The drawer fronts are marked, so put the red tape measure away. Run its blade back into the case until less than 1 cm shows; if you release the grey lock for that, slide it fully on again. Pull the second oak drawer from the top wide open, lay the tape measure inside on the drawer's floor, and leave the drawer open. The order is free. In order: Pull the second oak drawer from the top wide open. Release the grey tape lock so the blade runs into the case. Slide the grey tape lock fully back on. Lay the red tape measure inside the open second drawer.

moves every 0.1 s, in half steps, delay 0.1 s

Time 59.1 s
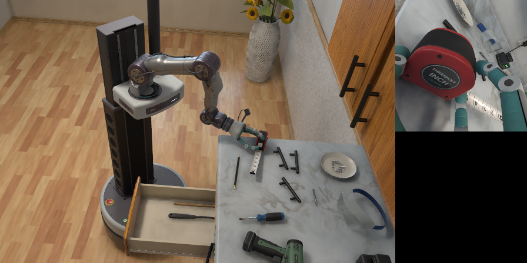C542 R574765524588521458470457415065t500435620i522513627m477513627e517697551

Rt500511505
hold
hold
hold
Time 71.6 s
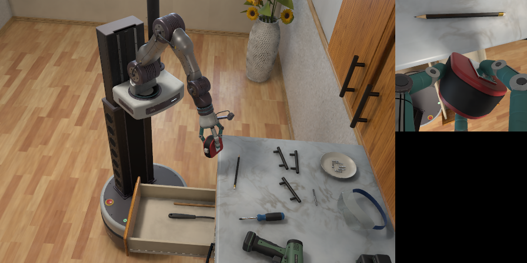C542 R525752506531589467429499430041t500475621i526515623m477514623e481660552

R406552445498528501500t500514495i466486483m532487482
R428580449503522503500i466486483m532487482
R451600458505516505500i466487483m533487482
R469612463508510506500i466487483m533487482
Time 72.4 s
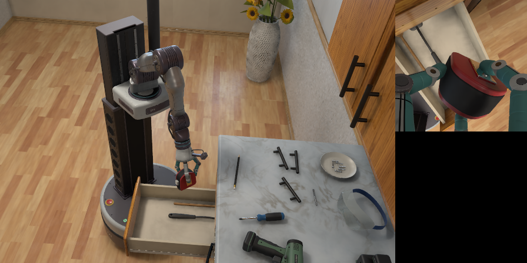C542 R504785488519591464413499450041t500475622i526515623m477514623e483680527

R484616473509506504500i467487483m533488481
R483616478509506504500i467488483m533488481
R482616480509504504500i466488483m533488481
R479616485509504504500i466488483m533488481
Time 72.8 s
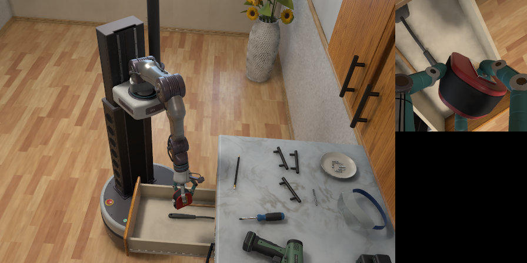C542 R502809483515594470411499454041t500475622i526515623m477514623e485701517

R478616487509506504500i466488483m533488481
R476616494509506504500i466488483m533488481
R473614499509506504500t500512495i466488483m533488481
R476602503507504502500i466488483m533488480
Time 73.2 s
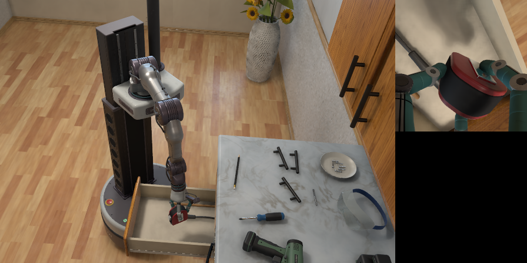C542 R498832480511596476409499458041t500475622i526515623m477514623e483725512

R478584504505504503500i466488483m533488481
R482562503504502501500i467488484m533488481
R487542504502502501500i466488484m533488482
R492522502i466488483m533488481
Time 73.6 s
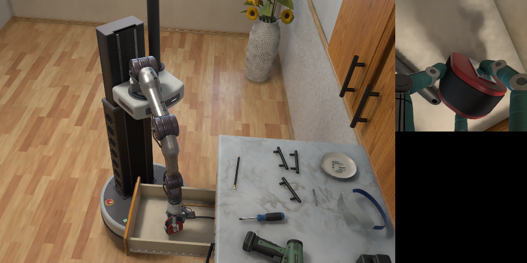C542 R494850480508598480408499460042t500475622i526515623m477514623e480744514

Rt500512496i466488483m533488481
R498500501500500500500i466489483m533489481
Ri466489484m533489482
Ri466489484m533489482
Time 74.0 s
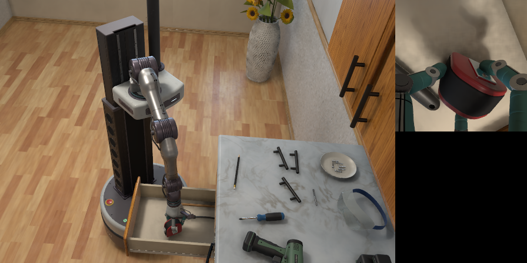C542 R493854480508598480408499461042t500475622i526515623m477514623e479747515

Ri466489483m533489481
R498500501t500511496i466489483m533489481
R498504501i466489483m533489481
R498508501i466489483m533489481
R496510501i466489483m533489481
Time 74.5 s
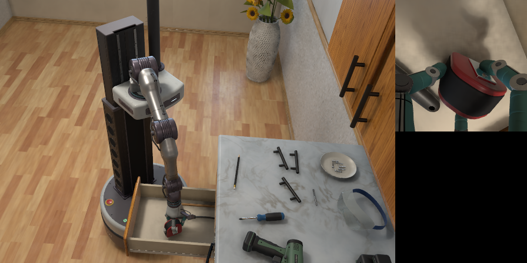C542 R494855480508598480408499461042t500475622i526515623m477514623e479748515

R496510501i466489483m533489481
R498508501i466489484m533490482
R498496501i466489484m532490483
Ri466489484m533490483
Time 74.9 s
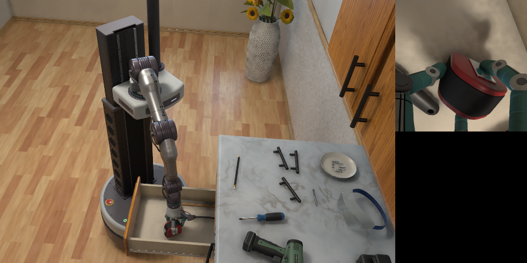C542 R493856480508598480408499461042t500475622i527515623m477513623e479750516

R500498500i466490483m533490482
Ri466490483m533490482
Ri466490483m533490482
Rt500510496i466490483m533490482
R500500500t500508497i474489489m525489488
Rt500503499i490497498m510497497
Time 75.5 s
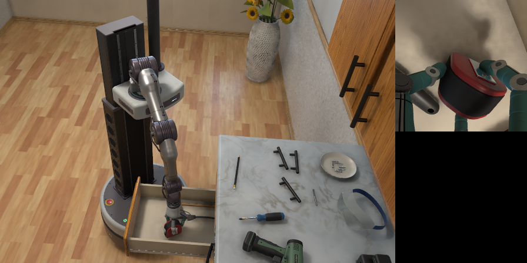C542 R493856480508598480408499461042t500475622i526515623m477513623e479750516

Rt500499500i501500500m499500500
Rt500497500i502501500m497502500
R499498502t500495500i503502500m496502500
Rt500482501i514508500m484509500
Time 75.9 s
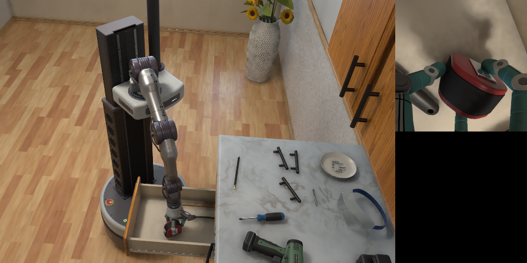C542 R493856480508598480408499461046t500473622i529517623m475515623e479750516

Rt500481501i518510499m484509500
Ri512507499
Ri503502500
Rm498501500
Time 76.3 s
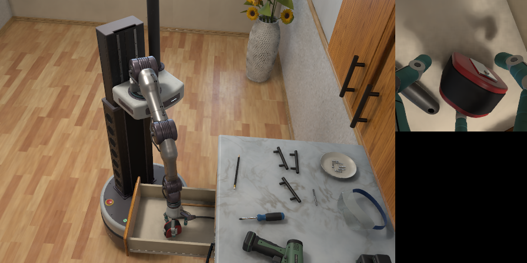C542 R493856480508598480408499461081t500454623i543525623m460523623e479750516

Rt500499500i498499500
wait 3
R498498501
hold
R500494500
R499484502
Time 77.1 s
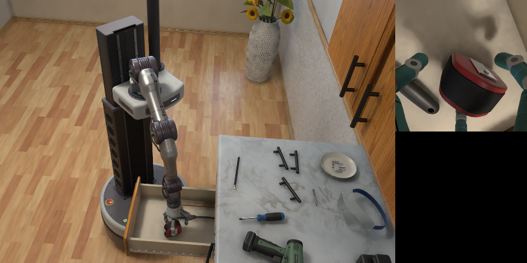C542 R493856480508598480408499461083t500452623i542524623m458524623e479750516

R497468505
R494442510
R491418511496500499500
R490406509491502496500
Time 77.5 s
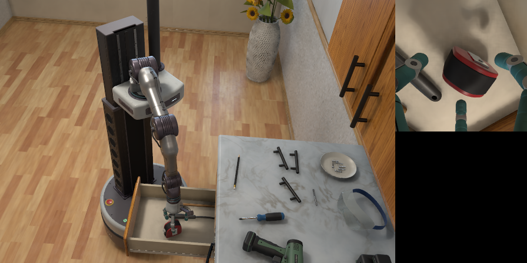C542 R493847481508598480408499461083t500452623i542524623m458524623e480741513

R488404503486504495500
R487404497484504494500
R486408495479504493500
R486418495479504493500
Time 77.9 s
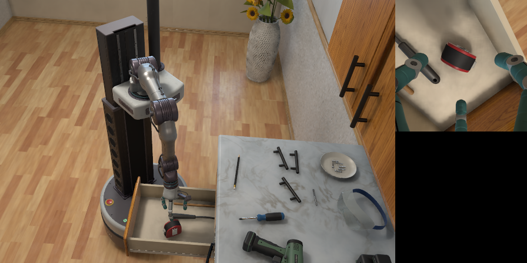C542 R491827482511594469407499463083t500452623i542524623m458524623e480720511

R488430495484502494500
R491444496486502495500
R493458498491502496500
R495476497
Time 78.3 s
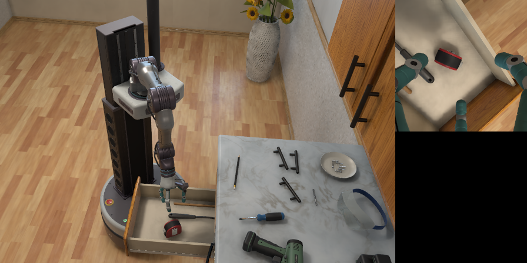C542 R489813481515589458406499465083t500452623i542524623m458524623e478707512

hold
R498500501500500500500
hold
hold
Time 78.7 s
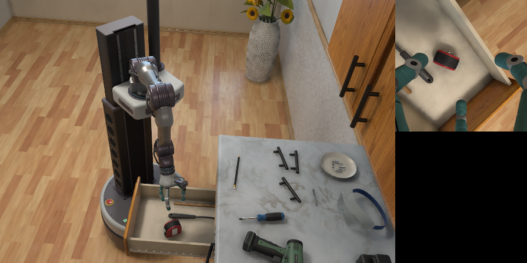C542 R489811480515589457406499465083t500452623i542524623m458524623e477705512

hold
hold
hold
hold
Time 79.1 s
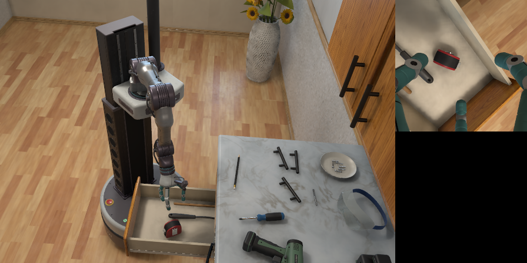C542 R489811480515589457406499465083t500452623i542524623m458524623e477705512

hold
hold
hold
hold
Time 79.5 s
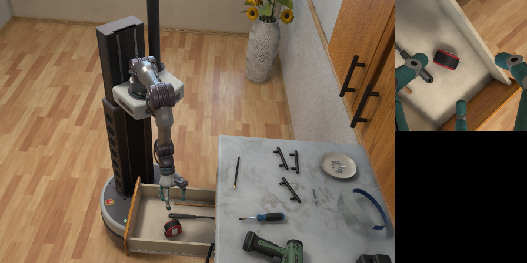C542 R489811480515589457406499465083t500452623i542524623m458524623e477705512

done
